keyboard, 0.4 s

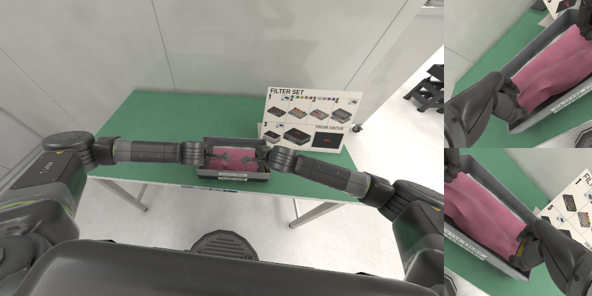R 158 561 344, 0 100 0, -3 0 100, 22, tips 15 21 124, 15 73 125, 6 43 73, -10 41 64, -21 39 58. L -58 554 359, 0 100 0, -15 0 -99, 22, tips 15 -21 124, 15 -73 125, 7 -44 73, -10 -40 64, -21 -39 59. Base. Head 6 52. Camera 634, 0 79 61, 100 0 0

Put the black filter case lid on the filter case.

R> s3 x1 middle 0 0 1 little 0 0 2 L> s2 ring 0 0 1
